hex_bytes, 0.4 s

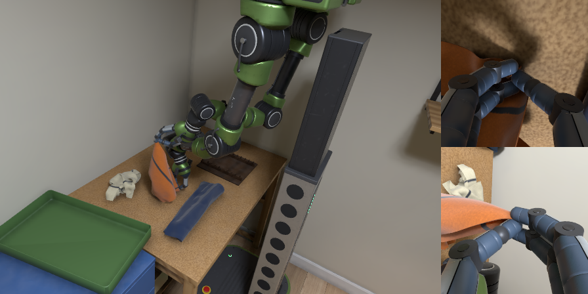R -164 611 992, -85 50 15, -49 -86 9, 0, tips 0 0 144, 12 4 146, -12 1 146. L -89 919 1083, -12 99 1, 84 10 -53, 0, tips 0 5 146, 12 -5 148, -12 0 145. Base. Camera 939, 7 52 85, 99 -13 0

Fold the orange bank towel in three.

76A84689E85D8597D0FF18008008008008008008008008008228077E186C7EA7FCFFF800800800800800800800800800800800800
